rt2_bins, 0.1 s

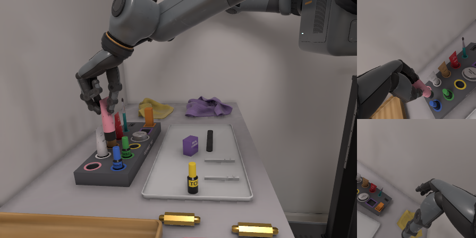R 603 -69 1176, 0 0 -100, 100 0 0, 96, tips 17 -13 122, 29 106 123, 6 107 125, -18 107 121. L 678 317 966, 0 -2 -100, -99 14 0, 8, tips 16 -34 124, 25 -60 125, 6 -58 125, -13 -42 57. Camera 428 842 1108, 14 -94 -31, -99 -13 -4

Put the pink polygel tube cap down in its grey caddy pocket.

0 128 128 128 128 128 128 0 128 128 128 128 128 128 128 128 128 128 128 128 135 129 117 127 128 133 255 128 128 128 128 128 128 128 128 128 128 128 128
